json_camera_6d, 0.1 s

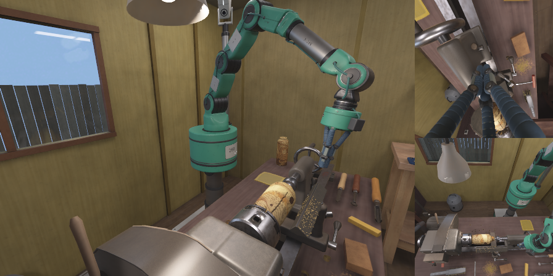R 415 93 669, -15 94 30, 93 23 -27, 2. Camera 1434, -3 -96 -26
{"arm": {"position": [0.415, 0.093, 0.669], "rotation": [0.325, -0.235, 0.916, 0.934, 0.234, -0.271], "gripper": 0.002}}

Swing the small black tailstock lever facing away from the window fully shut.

{"arm": {"position": [0.417, 0.041, 0.651], "rotation": [0.325, -0.236, 0.916, 0.933, 0.239, -0.269], "gripper": 0.042}}
